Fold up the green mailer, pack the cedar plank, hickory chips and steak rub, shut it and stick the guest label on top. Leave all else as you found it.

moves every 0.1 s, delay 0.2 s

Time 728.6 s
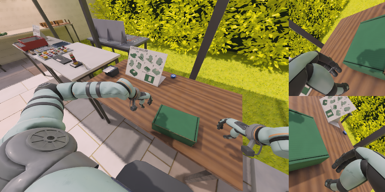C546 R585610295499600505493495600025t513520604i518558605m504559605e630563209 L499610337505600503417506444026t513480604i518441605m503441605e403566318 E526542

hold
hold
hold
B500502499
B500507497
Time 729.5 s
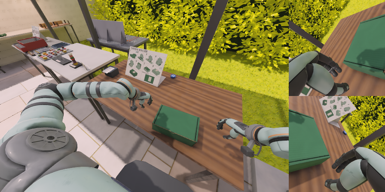C546 R584611296499600505493495600025t513520604i518558605m504559605e629563210 L499610337504600503417505444026t513480604i518441605m503441605e402566319 E526542

B501542483
L498499500 B501548480
B502554478
B502558477
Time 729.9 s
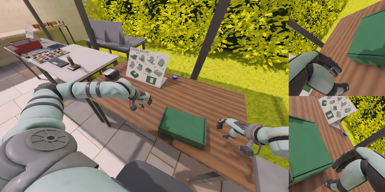C546 R584610296499600505493495600025t513520604i518558605m504559605e629563210 L499610337505600503417506444026t513480604i518441605m503441605e403566319 E526542

B502562475
B502565473
B502569472
B503570472
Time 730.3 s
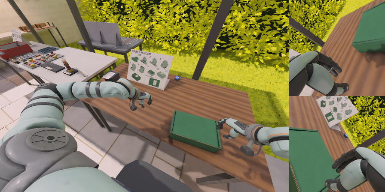C546 R584610296499600505493495600025t513520604i518558605m504559605e630563210 L499610337505600503417506444026t513480604i518441605m503441605e403566319 E526542

B503571472
B502571472
B502571472
B503569472
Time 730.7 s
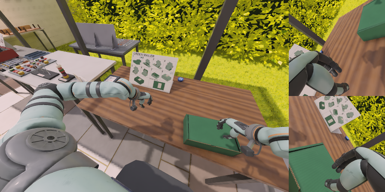C546 R585610296499600505493495600025t513520604i518558605m504559605e630563210 L499610337505600503417506444026t513480604i518441605m503441605e404566319 E526542

B503566473
B502563474
B502560476
B502556478
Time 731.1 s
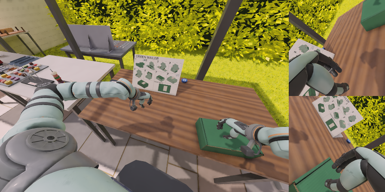C546 R585610296499600505493495600025t513520604i518558605m504559605e631563210 L499610337505600503417506444026t513480604i518441605m503441605e404566318 E526542

R501499498 B501550480
B501544482
B501538484
B501532487
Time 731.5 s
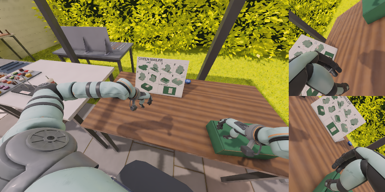C546 R585610295499600505493495600025t513520604i518558605m504559605e631563209 L499610337505600503417506444026t513480604i518441605m503441605e404566318 E526542

B500525490
B500517493
B500510496
hold
